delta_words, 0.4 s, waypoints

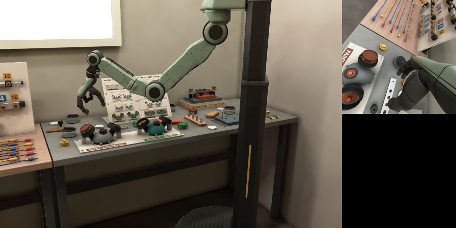R -405 417 1597, 36 91 21, -92 39 -7, 75, tips 20 9 149, 31 103 150, 8 104 150, -13 49 79. Base. Camera 568, 0 27 96, 100 0 0

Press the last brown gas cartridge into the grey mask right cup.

R right 95 up 8 away 115 cw 3 tipleft 9 open 1t500500500i500500500m500500500r500500500 B500500500
